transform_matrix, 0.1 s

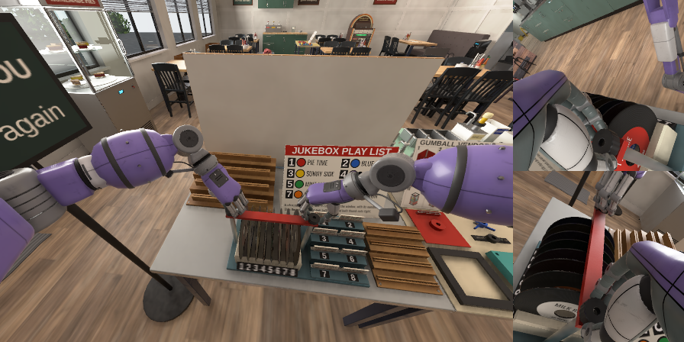R 428 -125 216, 0 -1 -100, 26 97 -1, 26, tips 16 26 124, 21 68 126, 4 66 125, -13 61 122. L 428 114 218, 10 -14 -98, 59 80 -5, 25, tips 16 -24 124, 20 -66 126, 4 -63 124, -12 -61 121. Base. Head 6 42. Camera 144 9 636, 73 8 -67, 11 -99 0
right matrix: -0.967 0.255 -0.004 0.428 0.255 0.967 -0.005 -0.125 0.003 -0.006 -1.000 0.216; gripper: 0.026; thumb: 0.016 0.026 0.124; index: 0.021 0.068 0.126; middle: 0.004 0.066 0.125; ring: -0.013 0.061 0.122
left matrix: -0.798 0.594 0.102 0.428 0.580 0.802 -0.143 0.114 -0.166 -0.055 -0.985 0.218; gripper: 0.025; thumb: 0.016 -0.024 0.124; index: 0.020 -0.066 0.126; middle: 0.004 -0.063 0.124; ring: -0.012 -0.061 0.121
base: 0.000 0.000 0.000
head: 0.107 0.739

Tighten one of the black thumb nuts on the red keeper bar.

right matrix: -0.855 0.519 0.000 0.427 0.519 0.855 -0.005 -0.125 -0.002 -0.004 -1.000 0.216; gripper: 0.011; thumb: 0.017 0.038 0.121; index: 0.020 0.057 0.123; middle: 0.004 0.064 0.124; ring: -0.013 0.062 0.122
left matrix: -0.607 0.793 0.055 0.427 0.779 0.607 -0.157 0.113 -0.158 -0.053 -0.986 0.217; gripper: 0.011; thumb: 0.017 -0.036 0.122; index: 0.020 -0.057 0.122; middle: 0.004 -0.062 0.124
head: 0.106 0.738
